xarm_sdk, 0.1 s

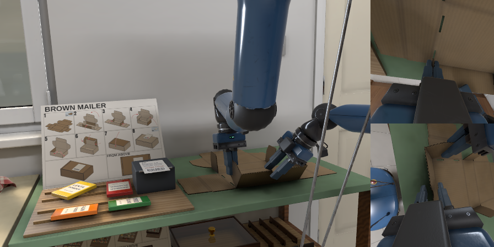R 392 16 59, 41 50 -77, 88 -1 47, 30. L 462 120 50, -17 0 -98, -1 -100 0, 6. Base. Camera -428 517 376, 95 -27 -17, -28 -96 -4
right.set_servo_cartesian([392.1, 15.5, 58.8, 148.5, -26.1, 104.7])
right.set_gripper_position(269)
left.set_servo_cartesian([462.4, 119.9, 50.2, 179.8, 10.1, -0.8])
left.set_gripper_position(57)
base.move(0.0, 0.0, 0.0)

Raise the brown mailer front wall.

right.set_servo_cartesian([400.6, 25.5, 43.5, 148.5, -26.1, 104.7])
right.set_gripper_position(0)
left.set_servo_cartesian([461.5, 121.1, 47.2, 180.0, 9.7, -0.7])
left.set_gripper_position(4)
base.move(-0.1, 0.1, 0.0)
